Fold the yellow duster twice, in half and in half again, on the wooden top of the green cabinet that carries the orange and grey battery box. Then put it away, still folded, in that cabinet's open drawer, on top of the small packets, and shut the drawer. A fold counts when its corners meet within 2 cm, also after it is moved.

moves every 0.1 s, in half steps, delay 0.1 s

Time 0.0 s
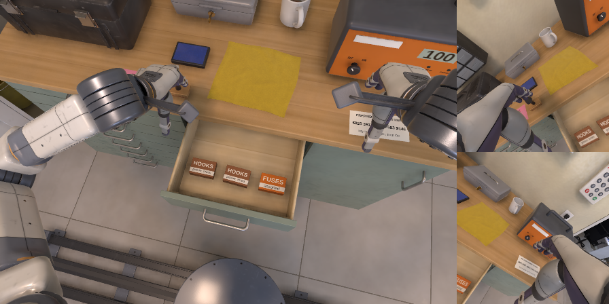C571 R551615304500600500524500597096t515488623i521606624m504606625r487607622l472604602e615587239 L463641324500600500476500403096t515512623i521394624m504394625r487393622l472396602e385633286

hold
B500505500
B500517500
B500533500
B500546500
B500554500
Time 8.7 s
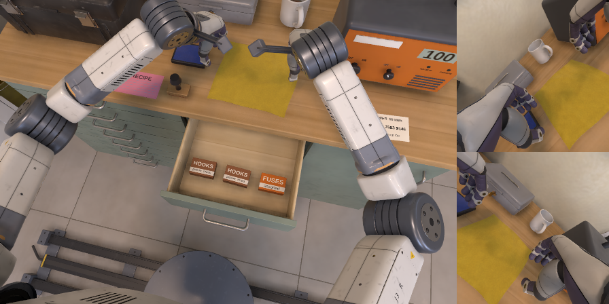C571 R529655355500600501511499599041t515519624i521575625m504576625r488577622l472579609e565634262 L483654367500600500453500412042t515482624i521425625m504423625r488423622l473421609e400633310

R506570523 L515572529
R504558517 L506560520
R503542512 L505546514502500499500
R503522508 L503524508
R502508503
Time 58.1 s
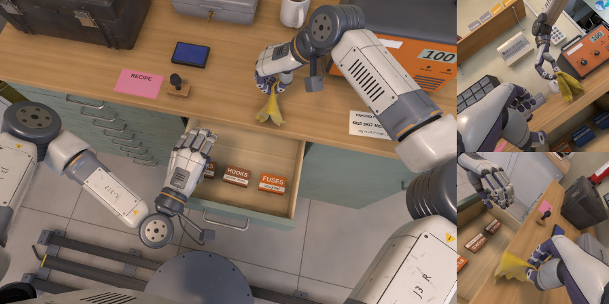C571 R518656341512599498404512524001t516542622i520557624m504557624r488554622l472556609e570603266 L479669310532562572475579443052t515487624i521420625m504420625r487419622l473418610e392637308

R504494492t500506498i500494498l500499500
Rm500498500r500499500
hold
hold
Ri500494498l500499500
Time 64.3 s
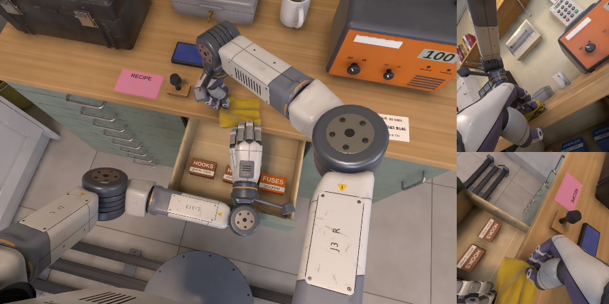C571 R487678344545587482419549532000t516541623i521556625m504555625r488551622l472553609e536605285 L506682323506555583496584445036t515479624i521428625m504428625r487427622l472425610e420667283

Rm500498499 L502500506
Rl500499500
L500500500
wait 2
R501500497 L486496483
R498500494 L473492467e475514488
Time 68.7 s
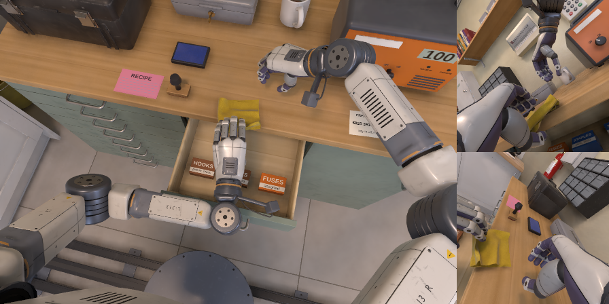C571 R519665352486599510418483555030t515524624i521569625m504569626r487570621l472572609e574616260 L497679324505559580496581441054t515488624i521419625m504419625r487418622l472416609e410671282

L500504514
hold
hold
hold
L500506500t500495500i500505500m500505500r500505500l500506500
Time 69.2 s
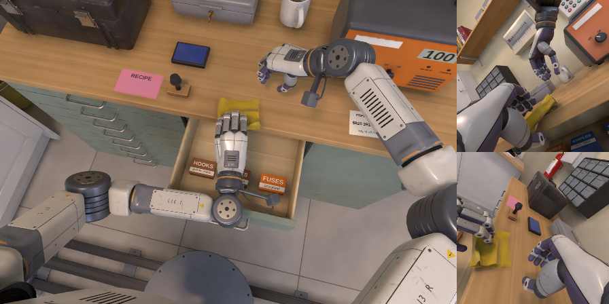C571 R518665352486599510418483555030t515524624i521569625m504569626r487570621l472572609e574615260 L497680327505560580496580440054t515488624i521419625m504419625r487418622l472416609e410670283

L501510502
L501512504t500495500i500505500m500505500r500505500l500506500
L501510504t500496500i500505500m500505500r500506499l500506500
L499508503t500496500i500505500m500505500r500506499l500506500
L499506503t500496500i500505500m500505500r500506500l500506500
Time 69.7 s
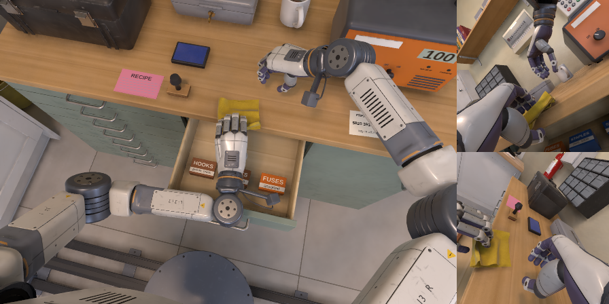C571 R518665352486599510418483555030t515524624i521569625m504569626r487570621l472572609e574615260 L497682328505560580496580440041t515482624i521426625m504426625r487425622l472425609e410670282

L501504504t500496500i500505500m500505500r500505500l500506500
L501504504t500496500i500505500m500505500r500504500l500505500
L501502504t500496500i500505500m500505500r500505500l500505500
L501500504t500496500i500506500m500505500r500505500l500505500
L501500504t500496500i500506500m500505500r500505500l501505500
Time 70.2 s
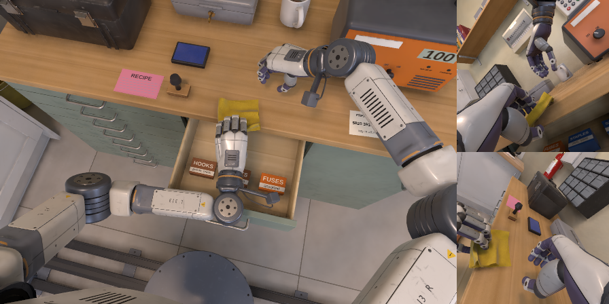C571 R518665351486599510418483555030t515524624i521569625m504569626r487570621l472572609e574615260 L497683329505560580496580440026t515475624i521434626m504434625r487434622l472434609e410670282

L501498504t500495500i500506500m500505500r500505500l501505500
L501496504t500495500i500506500m500505500r500505500l500505500
L501496504t500495500i500507500m500505500r500505500l500505500
L501496504t500495500i500507499m500505500r500505500l500505500
L499496503t500495500i500507499m500505500r500505500l500505500
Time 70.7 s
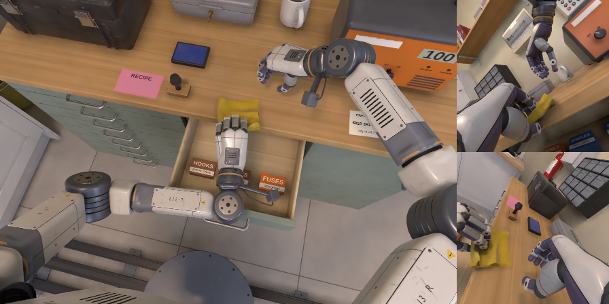C571 R518665351486599510418483555030t515524624i521569625m504569626r487570621l472572609e574615260 L498682330505560580496580440011t515469624i521442626m504442625r487442622l472442609e410670283

L499496503t500495500i500507499m500505500r500505500l500505500
L499498503t500495500i500506500m500505500r500505500l500505500
L499498503t499495500i500507499m500506500r500505500l500505500
Lt499494500i500508498m500506500r500505500l500504500
Lt500493499i499505498m500507499r500505500
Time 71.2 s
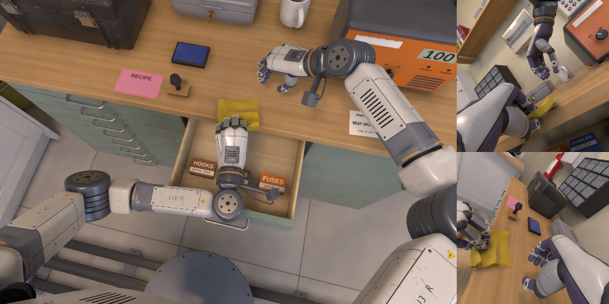C571 R518665351486598510418483555030t515524624i521569625m504569626r487570621l472572609e574615260 L498681330506560580496580440002t515465625i522447626m504448627r487449622l472450609e410670283

Lt500495498i499505498m500503498
Lt500489496i499508497m500505497
Lt501483495i499510496m501506497
Lt501480494i499511496
L500504500m501506497
Lt501481494
R488508496501498502500
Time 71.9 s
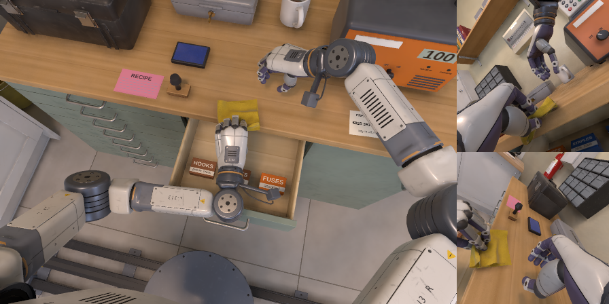C571 R518665351486598510418483555030t515524624i521569625m504569626r487570621l472572609e574615260 L498681330505560580496580440000t516464626i523449626m504449626r487453622l472451609e410670283

R466518489503494505500
R446528484506490508500
R437532482506488508500
R443536483503488508500
R457538486502492506500e489524502
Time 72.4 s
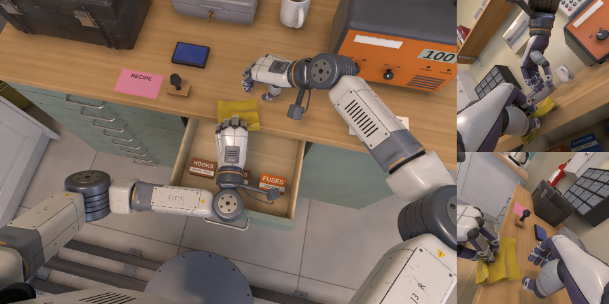C571 R506671347479597512415476547030t515524624i521569625m504569626r487570621l472572609e572622260 L498681330505560580496580440000t516464626i523449626m504449626r487453622l472451609e410670283

R473536492503496505500e494518499
R487532495501498502500
R496522498
R500512500
hold
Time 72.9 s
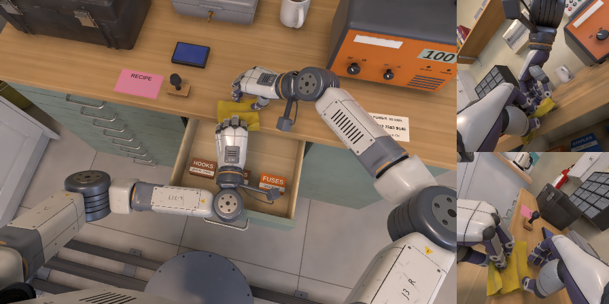C571 R502678346477597512415474545030t515524624i521569625m504569626r487570621l472572609e571625260 L498681330505560580496580440000t516464626i523449626m504449626r487453622l472451609e410670283

hold
R502502503
R503502505
R504502509
R504502509
R506502508t500500501
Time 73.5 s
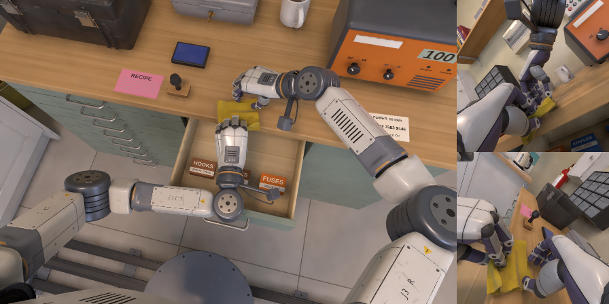C571 R503678347478597512414475545029t515525624i521569625m504569626r487570621l472572609e570625261 L498681330505560580496580440000t516464626i523449626m504449626r487453622l472451609e410670283

R506502508
hold
Rt499499500
Rt498498500
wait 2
R506482501500502500500t497498500
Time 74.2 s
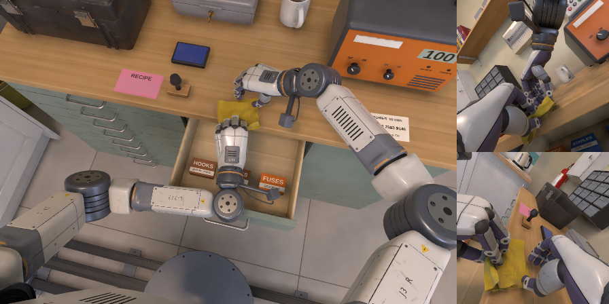C571 R503678348478597512415475545029t516525625i521569625m504569626r487570621l472572609e570625261 L498681330505560580496580440000t516464626i523449626m504449626r487453622l472451609e410670283

R513462498499504498500
R530444492497512495500t499499500
R548442485493518490500t501500500
R565446478493524490500e545440463
R576454473494526492500e547446452
